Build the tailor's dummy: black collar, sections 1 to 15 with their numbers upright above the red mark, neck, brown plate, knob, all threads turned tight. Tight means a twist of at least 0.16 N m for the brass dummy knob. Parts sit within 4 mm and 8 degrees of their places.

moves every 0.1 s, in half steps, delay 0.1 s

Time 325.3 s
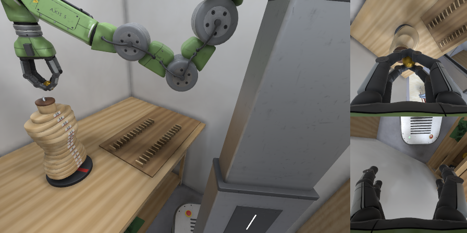C534 R614615419500600500400500505126t518426647i518574647m482574647r482426647e633568347 L395565371501600500590499543000t520502644i518497645m482495645r482506645e468525375

L488510486498482501500
L497510495
L502504499
hold
hold
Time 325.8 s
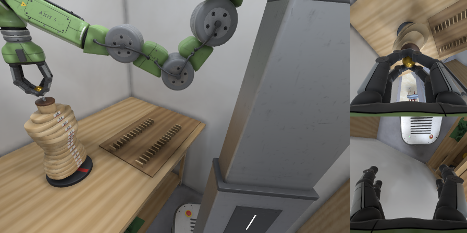C534 R614615419500600500400500505126t518426647i518574647m482574647r482426647e633568347 L393567369501600500587499550000t520502644i518497645m482495645r482506645e467527374

hold
hold
L503498501
L505498502
hold
hold
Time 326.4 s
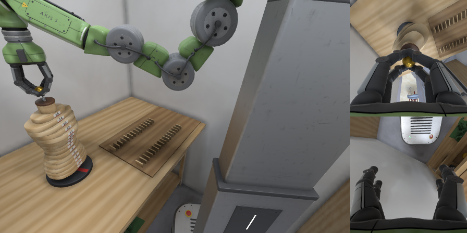C534 R614615419500600500400500505126t518426647i518574647m482574647r482426647e633568347 L394567369501600500587499550000t520501644i518497645m482495645r482506645e467527374

hold
hold
L503500501501500502500
L503504501
L504504500
L504504500499500503500
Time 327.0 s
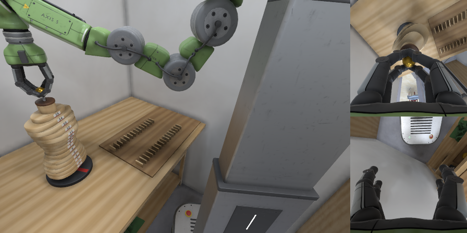C534 R614615419500600500400500505126t518426647i518574647m482574647r482426647e633568347 L394569369500600500587500550000t520501644i518497645m482495645r482506645e467528374

L502506499
L502506499
L503504501
L503506501
L503506501
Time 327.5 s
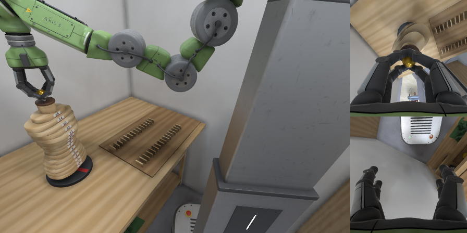C534 R614615419500600500400500505126t518426647i518574647m482574647r482426647e633568347 L394571369499600500587501550000t520501644i518497645m482495644r482506645e468530375

L503506501
hold
hold
hold
L503502501500546500500t498487493i500521487m500521488r500477487
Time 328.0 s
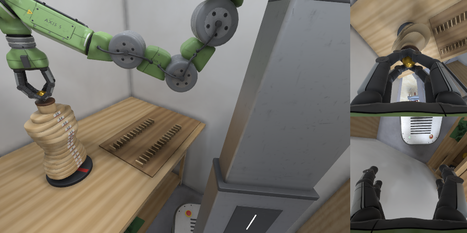C534 R614615419500600500400500505126t518426647i518574647m482574647r482426647e633568347 L394571369499600500587501550000t520501644i518497645m482496644r482506645e468531375

L503502501500590500500t498486492i500524486m500523487r500475486
L503502501502608499500i500524485m500523486r500474485e495510498
L502502499502610499500t498485491m500523486e497502499
L502502499500610500500i500525485
L503500501500610500500e498504501
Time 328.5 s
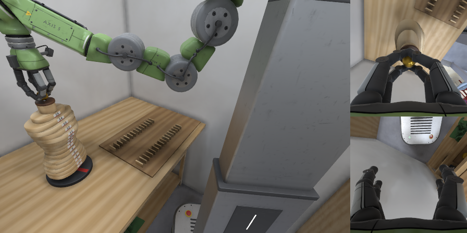C534 R614615419500600500400500505126t518426647i518574647m482574647r482426647e633568347 L394571370500600501587501451000t521501644i518496645m482497644r482505645e467533374

L503500501500610500500e498498501
L502500499500610500500e498498501
Re500502500 L504500498500610500500e500496500
L502500499500610500500e498500501
L502500499500610500500i500526484e498502501
